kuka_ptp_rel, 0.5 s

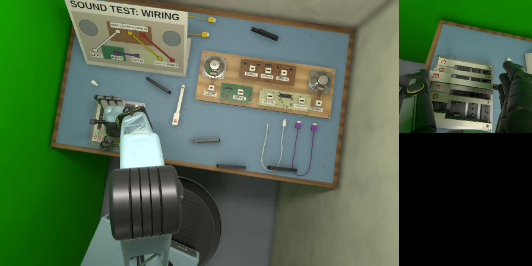R joints -9 37 22 127 -110 -27 118, 463 408 76, -16 61 -77, 93 35 8, 152, tips 0 -96 175, 30 91 177, 0 91 177, -30 93 176. Torso joints 541. Base. Camera 500 14 1205, 6 3 -100, 39 -92 -1

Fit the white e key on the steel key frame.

PTP_REL {A1 -2.45, A2 0.58, A3 -1.53, A4 -0.44, A5 -1.32, A6 2.11, A7 1.94}
